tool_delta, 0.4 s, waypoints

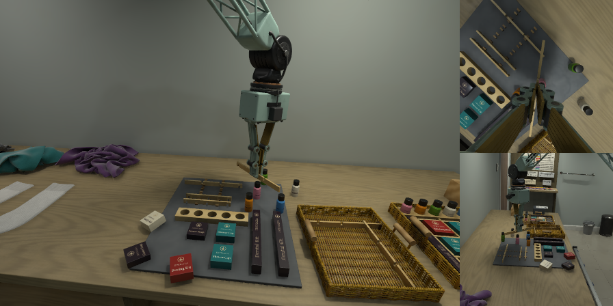R 90 326 645, -5 100 -5, 84 7 54, 4. Base. Camera 442, 1 39 92, 100 -2 0

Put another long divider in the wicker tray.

R354533499497502532496
